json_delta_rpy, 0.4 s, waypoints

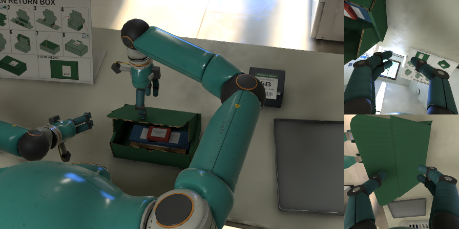R 492 -17 220, 0 -1 -100, 100 4 0, 68, tips 0 -44 146, 12 42 147, -12 42 146. L 439 188 153, 83 1 -56, -18 95 -24, 39, tips 0 29 145, 12 -28 146, -12 -28 147. Base. Camera -245 -333 1061, 63 21 -75, 25 -97 -6

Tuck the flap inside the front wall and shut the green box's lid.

{"right": {"position": {"x": -4.8, "y": -0.7, "z": -7.5}, "rotation": {"roll": 0.0, "pitch": -0.1, "yaw": 0.0}, "grip": 0.56, "thumb": {"thumb_x": 0.0, "thumb_y": -0.9, "thumb_z": 0.6}, "index": {"index_x": 0.0, "index_y": 0.3, "index_z": 0.0}, "middle": {"middle_x": 0.0, "middle_y": 0.3, "middle_z": 0.0}}, "left": {"position": {"x": 26.9, "y": 0.2, "z": 0.3}, "rotation": {"roll": -1.8, "pitch": 7.9, "yaw": -4.6}, "thumb": {"thumb_x": 0.0, "thumb_y": 0.1, "thumb_z": 0.0}, "index": {"index_x": 0.0, "index_y": -0.1, "index_z": -0.1}, "middle": {"middle_x": 0.0, "middle_y": 0.2, "middle_z": 0.0}}, "base": {"forward": 0.1, "left": 0.0, "turn_left": 0.0}}
